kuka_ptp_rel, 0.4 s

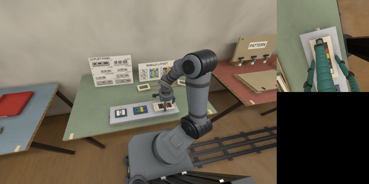R joints 66 -81 23 134 -39 34 93, 380 -154 73, 0 -26 -97, -87 -48 13, 95. Torso joints 754. Base. Camera 14 156 762, 62 -11 -78, -17 -99 0

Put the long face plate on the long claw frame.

PTP_REL {A1 0.65, A2 -0.86, A3 0.01, A4 0.55, A5 -0.73, A6 -1.24, A7 1.76}
GRIP(90.5)
